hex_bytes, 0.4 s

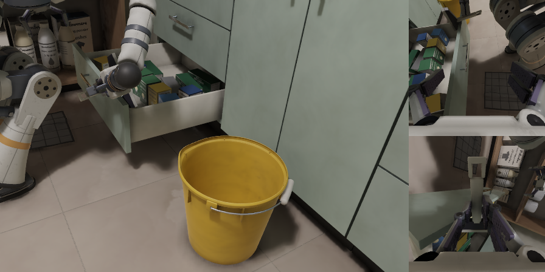R -281 505 996, -48 53 70, -42 -84 35, 21. L -533 420 1268, 48 65 -59, -84 15 -52, 120. Camera 818, 4 55 83, 100 -7 0

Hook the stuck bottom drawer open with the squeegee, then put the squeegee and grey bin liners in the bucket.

9E784C80A7FB8697CBFFF800800800800800800000
